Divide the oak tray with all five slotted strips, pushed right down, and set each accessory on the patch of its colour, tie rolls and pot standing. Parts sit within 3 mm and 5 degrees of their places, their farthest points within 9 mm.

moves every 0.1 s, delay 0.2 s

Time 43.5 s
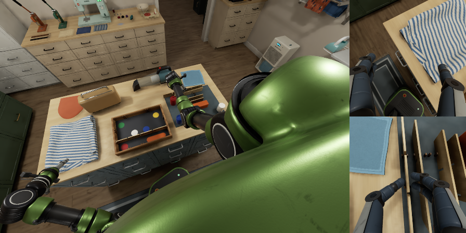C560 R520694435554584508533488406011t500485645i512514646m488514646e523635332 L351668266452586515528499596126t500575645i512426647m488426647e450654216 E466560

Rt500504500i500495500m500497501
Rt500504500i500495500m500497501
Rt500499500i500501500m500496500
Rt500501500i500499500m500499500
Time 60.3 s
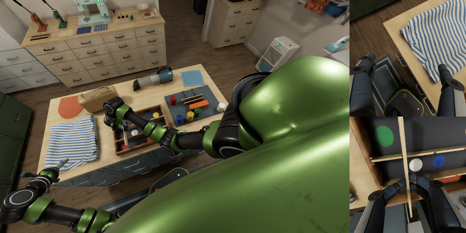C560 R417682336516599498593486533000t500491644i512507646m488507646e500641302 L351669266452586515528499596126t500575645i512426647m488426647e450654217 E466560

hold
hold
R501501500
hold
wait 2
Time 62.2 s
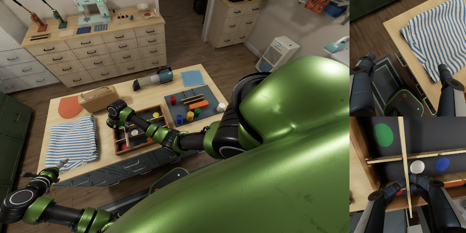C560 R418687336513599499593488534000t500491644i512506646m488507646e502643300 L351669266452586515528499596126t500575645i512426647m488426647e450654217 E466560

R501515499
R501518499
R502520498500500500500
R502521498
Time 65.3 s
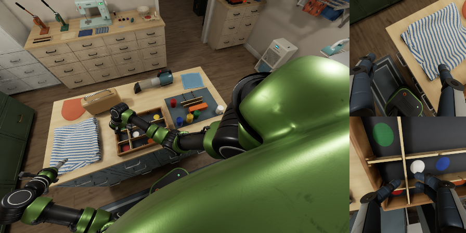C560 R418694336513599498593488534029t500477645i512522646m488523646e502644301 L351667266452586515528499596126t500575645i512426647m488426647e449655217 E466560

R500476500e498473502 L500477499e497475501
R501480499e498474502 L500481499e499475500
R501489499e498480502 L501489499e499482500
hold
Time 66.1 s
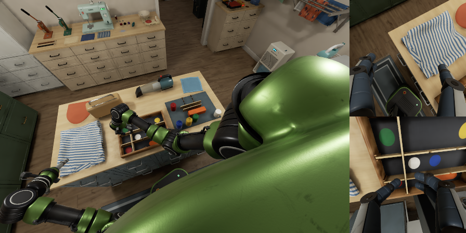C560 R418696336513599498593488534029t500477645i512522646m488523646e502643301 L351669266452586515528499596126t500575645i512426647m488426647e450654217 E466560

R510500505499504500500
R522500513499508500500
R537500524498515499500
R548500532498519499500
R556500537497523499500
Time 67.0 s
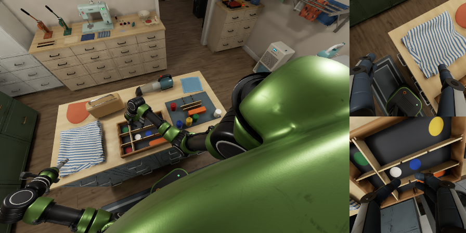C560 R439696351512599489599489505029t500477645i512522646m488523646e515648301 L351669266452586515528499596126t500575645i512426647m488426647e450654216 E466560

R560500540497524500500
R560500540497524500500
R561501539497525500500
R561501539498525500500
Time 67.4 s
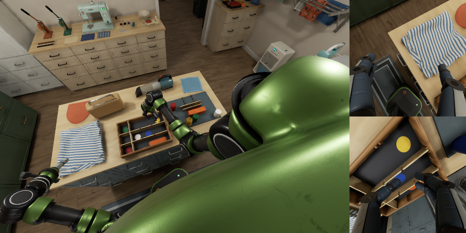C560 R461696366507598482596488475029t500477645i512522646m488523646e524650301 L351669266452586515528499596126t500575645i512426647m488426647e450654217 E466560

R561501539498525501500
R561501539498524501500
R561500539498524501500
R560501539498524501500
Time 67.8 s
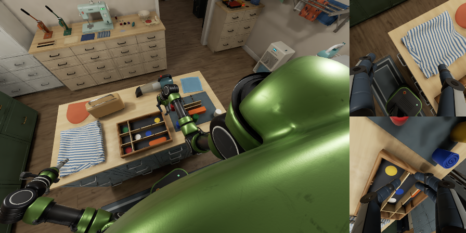C560 R483696381499597477583488446029t500477645i512522646m488523646e530650304 L351669266452586515528499596126t500575645i512426647m488426647e450654216 E466560

R560502539498525502500
R560505538499525502500
R560509538499524502500
R556517534499522502500
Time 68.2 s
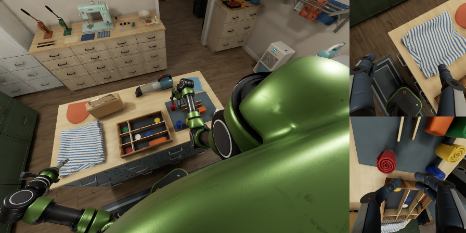C560 R504696395489596475563487424029t500477645i512522646m488523646e535648310 L351669266452586515528499596126t500575645i512426647m488426647e450654216 E466560

R549524530499520501500
R532528519500513501500
R516528509501507500500
R504519502
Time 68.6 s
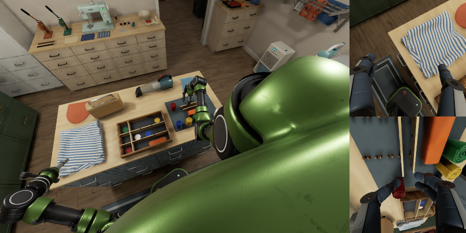C560 R525702409479595478539487409029t500477645i512522646m488523646e541645318 L351668266452586515528499596126t500575645i512426647m488426647e449654216 E466560

R500509499
hold
hold
hold
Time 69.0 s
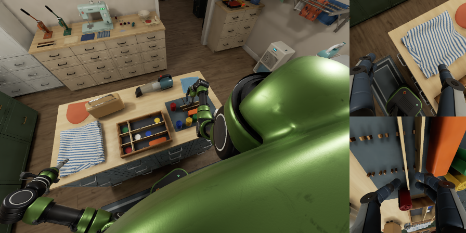C560 R529709412478595479534488407029t500477645i512522646m488523646e543644320 L351668266452586515528499596126t500575645i512426647m488426647e449654216 E466560

hold
hold
R499500499
R498500498
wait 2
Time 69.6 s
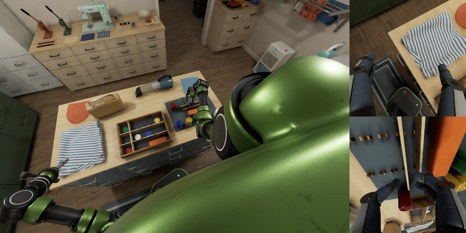C560 R529709412478595480534488407029t500477645i512522646m488523646e542644320 L351668266451586515528499596126t500575645i512426647m488426647e449654216 E466560

R500500499
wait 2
R500503499t500504500i500496500m500496500
R500506498
R501509498t500504500i500496500
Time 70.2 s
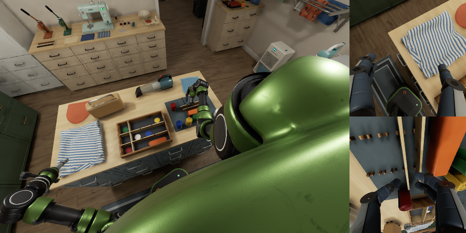C560 R528709412478595480534488407029t500477645i512522646m488522646e542644320 L351668266451586515528499596126t500575645i512426647m488426647e449654216 E466560

R501511498t500504500i500496500m500496500
R501513499t500504500i500496500m500496500
R500513499t500504500i500496500m500496500
R500512499t500504500i500496500m500496500
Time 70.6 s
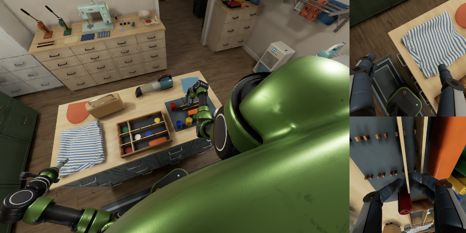C560 R529713411478595479534488407018t500482645i512517646m488518646e543644320 L351668266452586515528499596126t500575645i512426647m488426647e450654216 E466560

R500510499t500504500i500496500m500496500
R499508498t500504500i500496500m500496500
R499506499t500504500i500496500m500496500
Rt500504500i500496500m500496500
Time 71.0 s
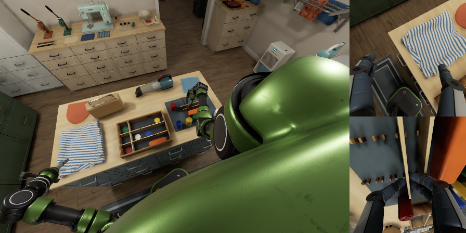C560 R529717411478595479534488407009t500487645i512513646m488513646e543644321 L351668266452586515528499596126t500575645i512426647m488426647e450654216 E466560

Rt500504500i500496500m500496500
Rt500499500i500498500m500501500
Rt500509496i500493497m500493497
Rt500519489i500486493m500485493
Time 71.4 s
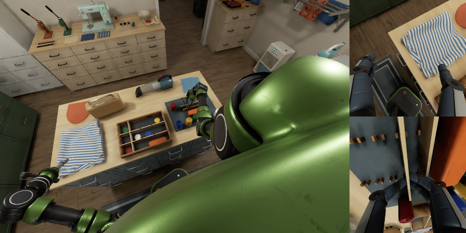C560 R529718411478595480534488407002t500490646i512509647m488510647e543643322 L351668266452586515528499596126t500575645i512426647m488426647e450654216 E466560

Rt500526484i500480489m500479490
Rm500480490
R500499498t500523486
R500492499i500480490
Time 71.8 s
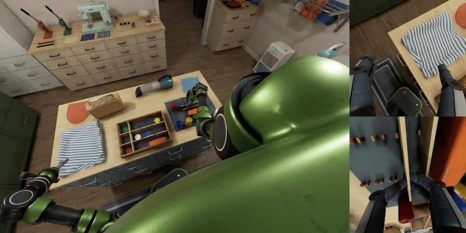C560 R529718411478595480534488407000t500493644i512508646m488509646e543643322 L351668266452586515528499596126t500575645i512426647m488426647e450654216 E466560

R500484499
R499472498500499500500
R496462496500497500500
R486455488500491500500
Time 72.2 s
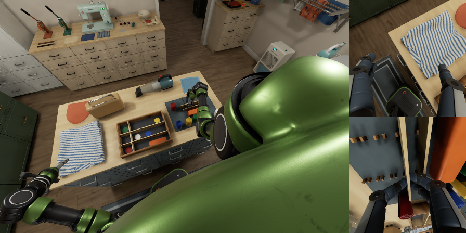C560 R529714411478595480534488407000t500493644i512508646m488509646e543644321 L351668266451586515528499596126t500575645i512426647m488426647e450654216 E466560

R474453479500484500500
R462460469499477500500
R453470463499472500500
R448482458499468500500
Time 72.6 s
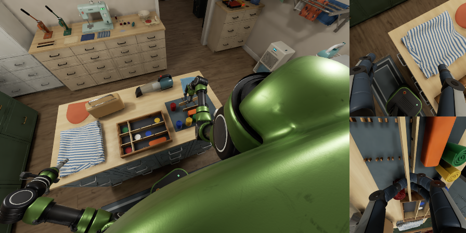C560 R523698407481596477546488412000t500493644i512508646m488509646e541646317 L351668266451586515528499596126t500575645i512426647m488426647e449654216 E466560

R446489456500466500500
R445495455499465500500
R444498455499465500500
R444500455499466500500
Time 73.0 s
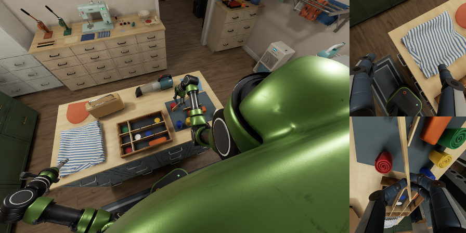C560 R505692392492596472576488436000t500493644i512508646m488509646e536648312 L351669266451586515528499596126t500575645i512426647m488426647e450654216 E466560

R444501455500466501500
R444502455500466501500
R444504455499466501500
R445507455499466500500
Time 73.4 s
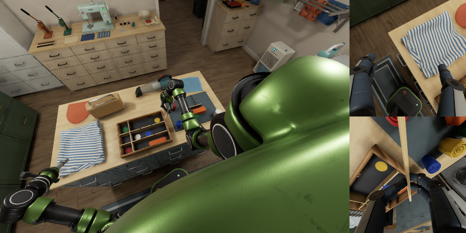C560 R485691376505596471596487474000t500493644i512508646m488509646e531649308 L351668266451586515528499596126t500575645i512426647m488426647e450654216 E466560

R447511456499467500500
R453518461500471500500
R461525468500476501500
R475528479500485501500
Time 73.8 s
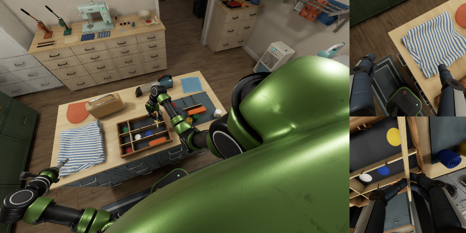C560 R466694360517595475598486516000t500493644i512508646m488509646e523648306 L351669266452586515528499596126t500575645i512426647m488426647e450654216 E466560

R488525489
R497517496500498501500
Rt500522487i500480489m500480489
hold
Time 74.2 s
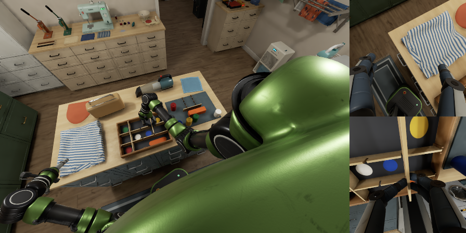C560 R458703353521595478593487533000t500493644i512508646m488509646e519647305 L351669266452586515528499596126t500575645i512426647m488426647e450654217 E466560

hold
hold
R499503499501499500500
R499505499501498499500
R499508499501498499500
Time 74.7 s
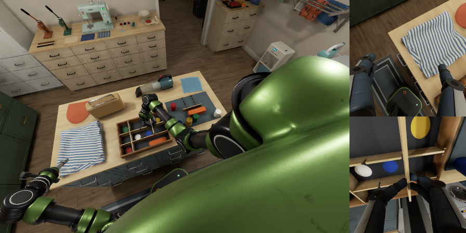C560 R458704353521595478593487534000t500493644i512508646m488508645e519647305 L351669266452586515528499596126t500575645i512426647m488426647e450654216 E466560

R499509500
R500510500
R500509499
R500510499
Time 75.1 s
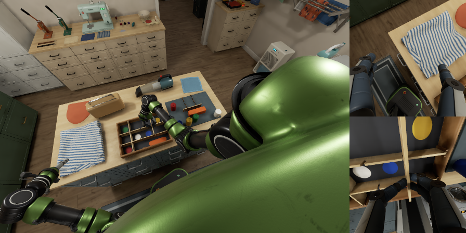C560 R457707354522595480593486535000t500493644i512508646m488508645e518647305 L351669266452586515528499596126t500575645i512426647m488426647e450654216 E466560

R500511499
R500512500
R500513499
R500514500
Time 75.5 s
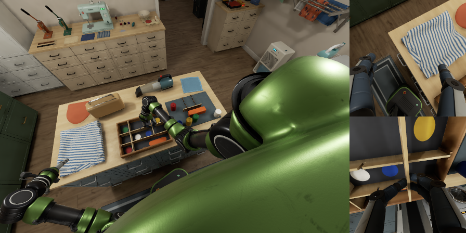C560 R457710354522595480593486535000t500493644i512508646m488508645e518647306 L351669266452586515528499596126t500575645i512426647m488426647e450654217 E466560

R500516499
R500517499
R501517499
R500514499
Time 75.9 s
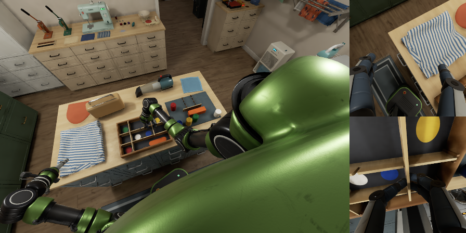C560 R457715354522595480593486535000t500493644i512508646m488508645e517647306 L351669266452586515528499596126t500575645i512426647m488426647e450654217 E466560

R500509499
R500505499
Rt500521489i500479489
hold
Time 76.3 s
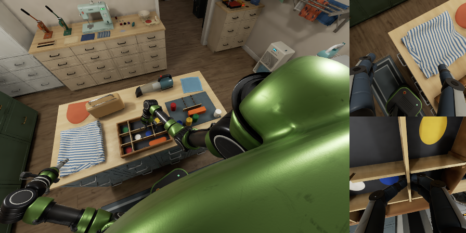C560 R457719354522595480593486535000t500493643i512508646m488509645e517646307 L351669266452586515528499596126t500575645i512426647m488426647e450654217 E466560

hold
R500503499t500511495i500489495m500489496
R500501499t500500499i500499500m500499500
R500500499t500499500i500501500m500501500
R500499499t500498500i500502500m500502500
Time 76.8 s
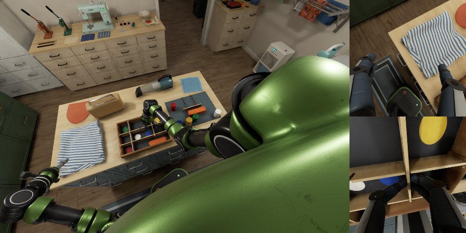C560 R457719354522595480593486535000t500493644i512508646m488509645e516646308 L351669266452586515528499596126t500575645i512426647m488426647e450654217 E466560

R500491499t500497500i500503500m500503500
R501481499t500491501i500508500m500508500
R506469503500504500500t500488501i500511500m500511500
R515462508500509500500t500490501m500508500
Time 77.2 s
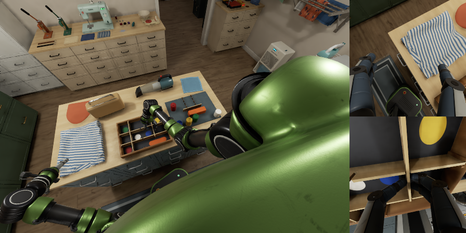C560 R457718354522595480593486535005t500490644i512511646m488512646e517647306 L351669266452586515528499596126t500575645i512426647m488426647e450654216 E466560

R531465518499518500500t500494501
R545473528497526500500m500502501
R556483535496532500500
R559490538496534500500t500499500
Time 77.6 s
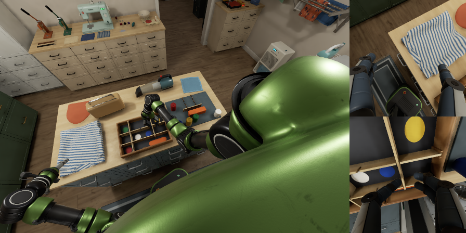C560 R462706357519596478596486525026t500478645i512521646m488521646e521648305 L351669266452586515528499596126t500575645i512426647m488426647e450654217 E466560

R560496538497534500500
R560499538497535500500
R561500537497535500500
R561500537497535501500
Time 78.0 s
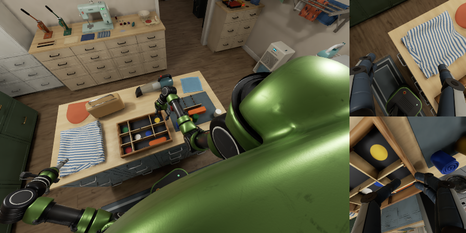C560 R482701370507594467598487485029t500477645i512522646m488522647e529649306 L351668266452586515528499596126t500575645i512426647m488426647e450654216 E466560

R560501537498535501500
R560502537498535501500
R560503537499535502500
R560504537499534502500
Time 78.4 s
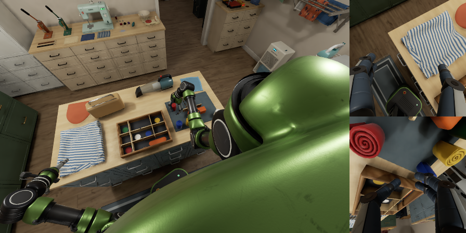C560 R504700384490593463582487445029t500477645i512522646m488522647e536649309 L351668266452586515528499596126t500575645i512426647m488426647e450654216 E466560

R557508535499533502500
R552512531499530502500
R536519521500521501500
R520522511501512500500
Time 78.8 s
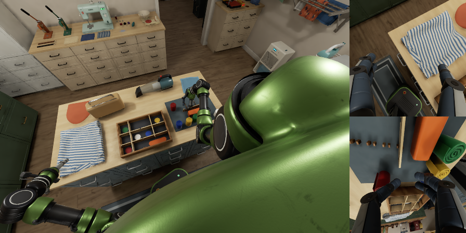C560 R525702399472591469552487415029t500477645i512522646m488522647e543647314 L351668266452586515528499596126t500575645i512426647m488426647e449654216 E466560

R506517503
hold
hold
hold
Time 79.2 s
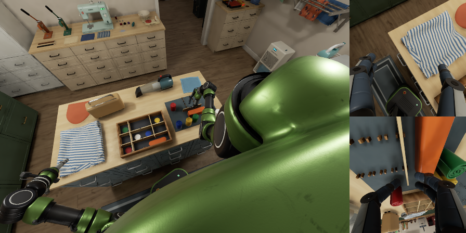C560 R534709405465590475534488407029t500477645i512522646m488522647e546646317 L351668266451586515528499596126t500575645i512426647m488426647e449654216 E466560

R500500498
Rt500504500i500497501m500495500
R500503498t500505500i500496501m500494500
R500506498t500505500i500496500m500494500
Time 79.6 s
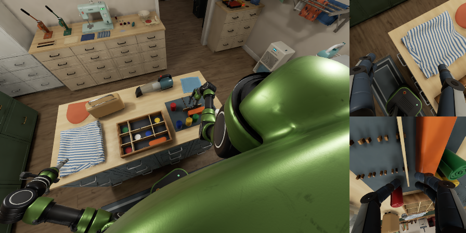C560 R534709405465591476534488407029t500477645i512522646m488522647e546646317 L351668266452586515528499596126t500575645i512426647m488426647e449654216 E466560

R500509498t500505500i500494500m500494500
R501511498t500505500i500494500m500494500
R501513498t500505500i500495500m500494500
R500513498t500505500i500494500m500494500
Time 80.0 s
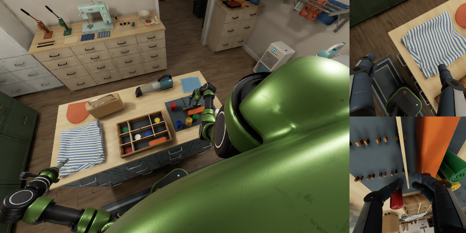C560 R534711404465591476534488407016t500483645i512517647m488515647e546646317 L351668266452586515528499596126t500575645i512426647m488426647e449654216 E466560

R500511499t500505500i500494500m500494500
R500510499t500505500i500494500m500494500
R500509498t500505500i500495500m500495499
R499507499t500505498i500497499m500494498
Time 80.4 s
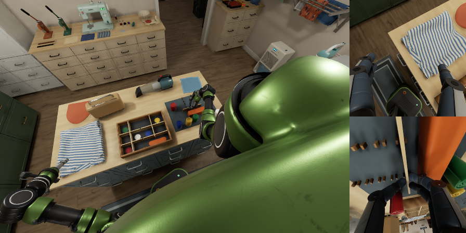C560 R535715404465591476534488407003t500489646i512509647m488508647e547645318 L351668266451586515528499596126t500575645i512426647m488426647e449654216 E466560

Rt500515492i500490495m500486493
Rt500524485i500482490m500478488
Rt500526484i500480489m500476487
Rt500525485
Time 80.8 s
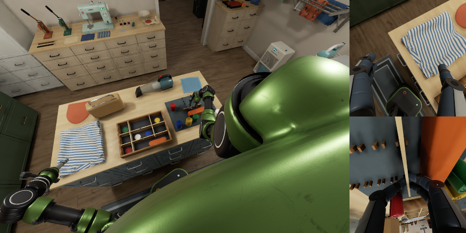C560 R534717405465591476534488407000t500491645i512507647m488508647e547645318 L351669266452586515528499596126t500575645i512426647m488426647e449654217 E466560

Rm500476487
Rt500524486
hold
R500500499
R500493499
R500483499
R498468499502500501500t500519489i500484492m500480489
R492456499506500503500t500516491i500486493m500482491
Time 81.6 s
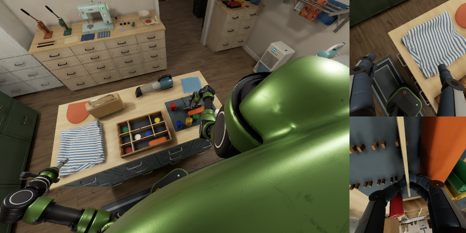C560 R534717404465591476534488407000t500492644i512507646m488508647e547645318 L351668266452586515528499596126t500575645i512426647m488426647e449654216 E466560

R476453496516498508500
R458457492525497513500t500520490i500484492m500481490
R443467485530498516500t500522488i500482491m500479489
R436477481530501517500t500525486i500480489m500477487
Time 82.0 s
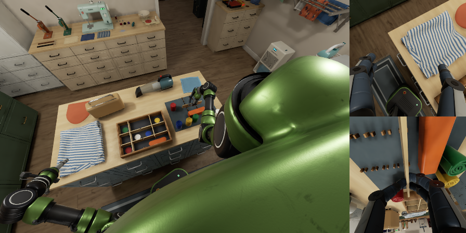C560 R531703405462591483535497406000t500491644i512507646m488507647e545648312 L351668266451586515528499596126t500575645i512426647m488426647e449654216 E466560

R433486476529505516500
R434491472527509514500t500524486
R442497470524513510500
R452501469521516506500
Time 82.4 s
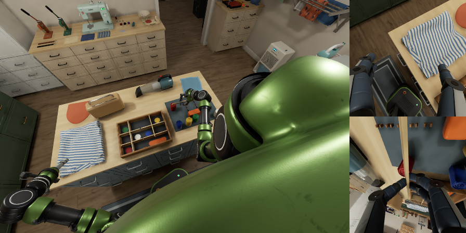C560 R509693400446583515532537413000t500491644i512507646m488507647e541653289 L351669266452586515528499596126t500575645i512426647m488426647e449654217 E466560

R463505471518518500500
R472506473516519496500
R479503476515519494500t500522488i500482491m500479489
R483500477514519494500t500517492i500486493m500483491
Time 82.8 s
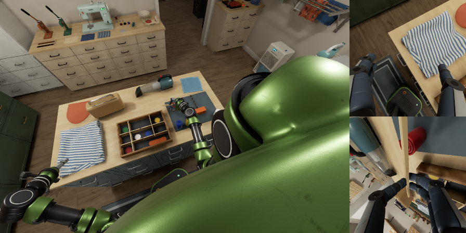C560 R491692391445570546513562422000t500491644i512507646m488507647e543653268 L351669266452586515528499596126t500575645i512426647m488426647e450654217 E466560

R485498478512521498500
R486497478508523502500
R485498477501525508500
R483500476495527514500t500518491m500482491
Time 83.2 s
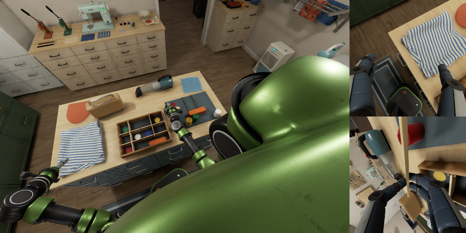C560 R484691383464563569500574433000t500491644i512507646m488507647e552652263 L351669266452586515528499596126t500575645i512426647m488426647e449654217 E466560

R478503474488528518500t500521489i500483491m500480489
R473506472483528520500t500523487i500481490m500478488
R466506469479527522500t500524486i500480489m500477487
R460506467477526523500
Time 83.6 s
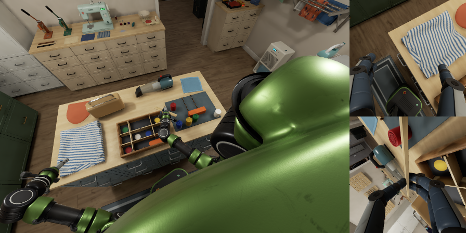C560 R478691375479561576468569436000t500491644i512507646m488507647e552653271 L351669266452586515528499596126t500575645i512426647m488426647e449654217 E466560

R455504464475524523500
R452503461473523522500
R449501458472522521500
R448502457472522520500
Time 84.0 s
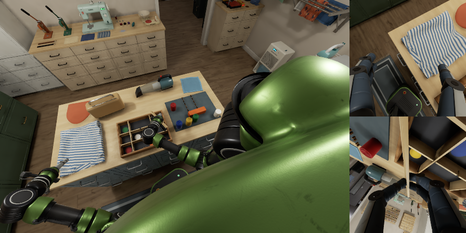C560 R465693363483575564431537437000t500491644i512507646m488507647e540654279 L351669266452586515528499596126t500575645i512426647m488426647e450654217 E466560

R451509460474522518500
R457517465479520515500
R471524477486514509500
R486525489
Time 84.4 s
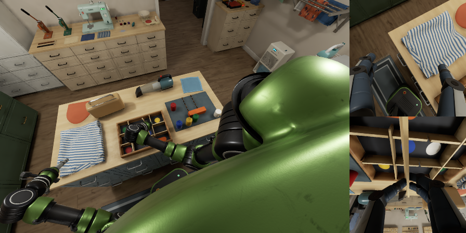C560 R447695347477588542412499453000t500491644i512507646m488507647e525652285 L351669266452586515528499596126t500575645i512426647m488426647e450654217 E466560

R496518497
Rt500521488i500482490m500478488
R501502500500500501500t500516493i500486493m500483491
hold
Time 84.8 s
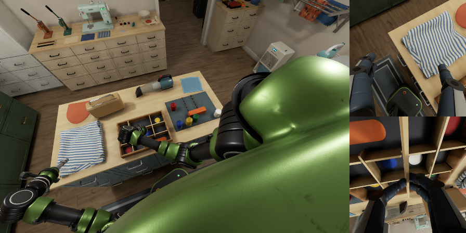C560 R439704340475591534407487465000t500491644i512507646m488507647e519651287 L351669266452586515528499596126t500575645i512426647m488426647e450654217 E466560

hold
Rt500517492
hold
hold
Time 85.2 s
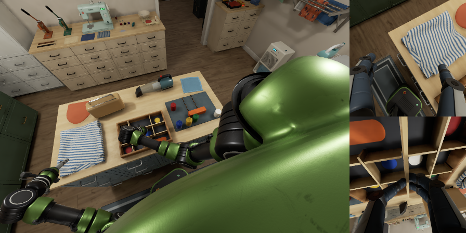C560 R439704340474591534407487465000t500491645i512507646m488507647e519651287 L351669266452586515528499596126t500575645i512426647m488426647e450654217 E466560

hold
hold
R501501500
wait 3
R499502500500498499500
R498504501500496497500
R499507501
R500509500
